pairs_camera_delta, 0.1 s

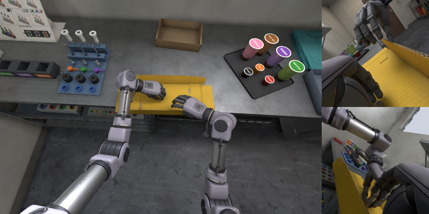R 90 12 690, -45 2 89, -70 -62 -34, 62, tips 9 7 124, 24 84 125, 5 84 125, -14 85 122, -36 85 110. L -7 -50 777, 35 34 87, -94 9 34, 4, tips 16 -39 122, 21 -59 125, 5 -59 126, -12 -59 122, -31 -60 109. Base. Head 3 69. Camera 1564, 0 -37 -93

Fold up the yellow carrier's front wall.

R: position x=+20 y=+13 z=-30 rotation rx=+0.7 ry=-1.6 rz=+0.4 grip=+1 thumb thumb_x=+2 thumb_y=+0 thumb_z=+1 index index_x=+0 index_y=+0 index_z=+0 middle middle_x=+0 middle_y=+0 middle_z=+0 ring ring_x=+0 ring_y=+0 ring_z=+0 little little_x=+0 little_y=+0 little_z=+0 | L: position x=-5 y=+18 z=+13 rotation rx=-1.2 ry=-0.5 rz=+0.1 grip=+38 thumb thumb_x=+4 thumb_y=+38 thumb_z=+4 index index_x=+0 index_y=+0 index_z=+0 middle middle_x=+0 middle_y=+1 middle_z=-1 ring ring_x=+0 ring_y=+0 ring_z=+0 little little_x=+0 little_y=+0 little_z=+0 | base forward=+0 left=+0 turn_left=+0.0
